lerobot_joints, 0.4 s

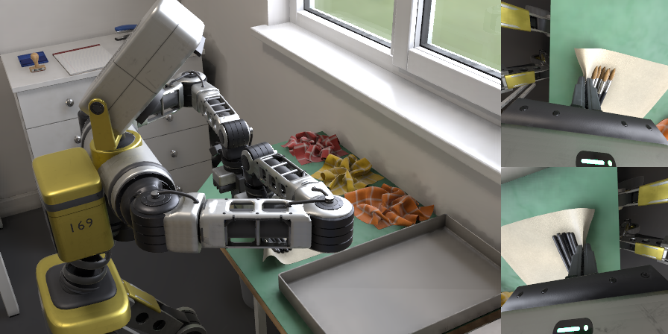R joints 89 34 -93 126 87 -87 3, 319 -82 46, 1 0 -100, -100 1 -1, 2. L joints 88 27 -92 121 87 -89 4, 320 49 46, 0 0 -100, 100 -1 0, 2. Torso joints 300. Base. Camera -151 -1078 875, 35 79 -50, 90 -44 -5
{"right_j1.pos": 88.8, "right_j2.pos": 33.6, "right_j3.pos": -93.1, "right_j4.pos": 125.8, "right_j5.pos": 86.7, "right_j6.pos": -87.5, "right_j7.pos": 3.1, "right_grip.pos": 2, "left_j1.pos": 87.8, "left_j2.pos": 26.7, "left_j3.pos": -91.8, "left_j4.pos": 121.4, "left_j5.pos": 86.9, "left_j6.pos": -88.6, "left_j7.pos": 4.1, "left_grip.pos": 2, "t1.pos": 300.3, "forward.pos": 0.0, "left.pos": 0.0, "turn_left.pos": 0.0}

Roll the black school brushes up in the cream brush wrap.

{"right_j1.pos": 88.8, "right_j2.pos": 33.6, "right_j3.pos": -93.1, "right_j4.pos": 125.8, "right_j5.pos": 86.7, "right_j6.pos": -87.5, "right_j7.pos": 3.1, "right_grip.pos": 5, "left_j1.pos": 87.8, "left_j2.pos": 26.7, "left_j3.pos": -91.8, "left_j4.pos": 121.4, "left_j5.pos": 86.9, "left_j6.pos": -88.6, "left_j7.pos": 4.1, "left_grip.pos": 5, "t1.pos": 300.3, "forward.pos": 0.0, "left.pos": 0.0, "turn_left.pos": 0.0}
